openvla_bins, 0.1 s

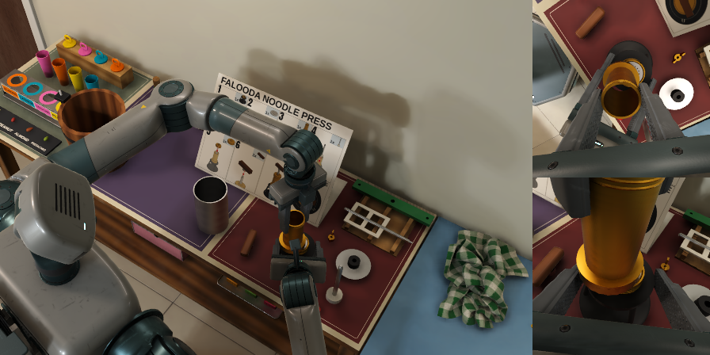R 81 176 1571, 4 -28 96, 100 6 -3, 92. L 68 106 1466, -2 63 78, 81 -44 38, 50. Base. Camera 2198, 2 -63 -78

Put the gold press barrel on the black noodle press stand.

128 128 128 128 128 128 162 131 127 131 128 128 128 79 128 128 128
